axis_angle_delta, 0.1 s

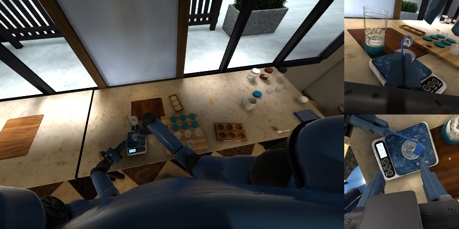R 460 139 159, 7 41 -91, 98 -17 0, 66. L 447 253 97, 74 -66 -8, -66 -75 0, 6. Base. Head -10 57. Camera 99 -12 922, 53 -10 -84, -18 -98 0

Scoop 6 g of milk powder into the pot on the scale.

right position: 0.0 0.0 0.0
left position: -0.1 0.0 -0.6; rotation: -0.76 -0.65 0.00 7.1; gripper: 0.0
base: 0.0 0.0 0.0
head: 0.0 -0.1
